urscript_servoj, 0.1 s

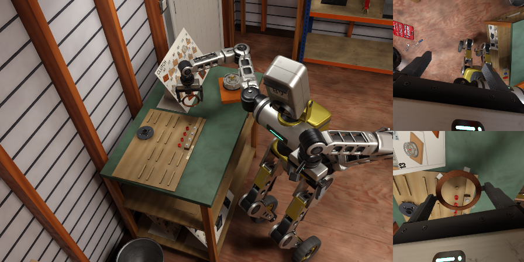R joints 82 126 -80 111 96 -92 113, 162 -566 148, -1 1 -100, -78 62 1, 107. L joints 7 142 28 94 -31 109 -154, 283 288 466, 0 0 -100, 0 -100 0, 110. Torso joints 368. Base. Camera 885 693 1527, -33 -58 -75, -80 59 -10
servoj([1.4303, 2.2078, -1.4005, 1.9329, 1.6770, -1.6024, 1.9769]) # right
rq_move(8) # right
servoj([0.1145, 2.4856, 0.4919, 1.6446, -0.5340, 1.9058, -2.6834]) # left
rq_move(0) # left
set_torso([0.368])
set_base([0.000, 0.000, 0.0000])

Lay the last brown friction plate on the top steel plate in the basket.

servoj([1.4278, 2.3251, -1.3942, 1.9115, 1.6941, -1.6145, 1.8669]) # right
rq_move(10) # right
set_base([0.000, 0.000, 0.0001])
